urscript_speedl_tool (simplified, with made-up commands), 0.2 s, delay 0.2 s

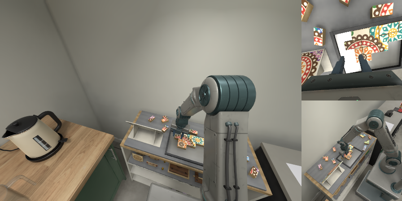R 187 662 442, 0 100 0, 91 0 -41, 41. Base. Camera 1555, 0 62 78, 100 0 0

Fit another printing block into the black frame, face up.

speedl(in_tool([0.086, -0.193, 0.013, -0.01, -0.01, 0.47]), a=5)
rq_move(159)
set_base([0.000, 0.000, 0.00])
